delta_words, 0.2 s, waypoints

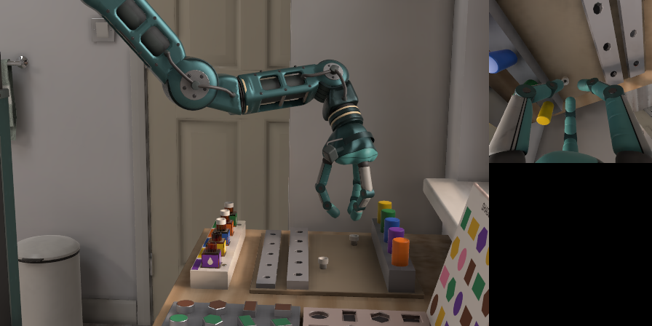R 191 346 1319, -1 100 0, -50 0 87, 28, tips 0 -22 153, 19 11 153, -20 11 153. Base. Camera 422, 0 19 98, 100 0 0

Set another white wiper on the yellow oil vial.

R right 12 down 16 cw 1t500500500i500500500m500500500 B500500500
